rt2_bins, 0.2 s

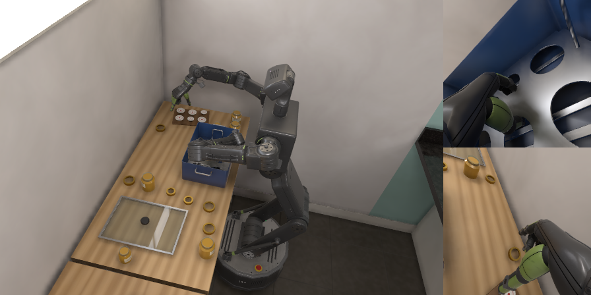R 562 -222 200, -1 0 -100, 71 70 0, 72, tips 15 -12 123, 16 104 124, 6 45 85, -10 40 81, -22 41 86. L 328 -36 21, 14 6 -99, -99 -7 -14, 23, tips 14 -28 122, 24 -67 124, 7 -63 123, -10 -43 56, -22 -41 51. Base. Camera 101 1281 1348, 10 -73 -68, -97 -21 9

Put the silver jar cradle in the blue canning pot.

0 128 128 128 128 128 128 64 128 128 128 127 128 128 128 128 127 128 128 128 127 129 122 128 128 128 128 128 128 233 128 128 128 128 128 128 128 128 128 128 128 128 128 128 128 128 128 128
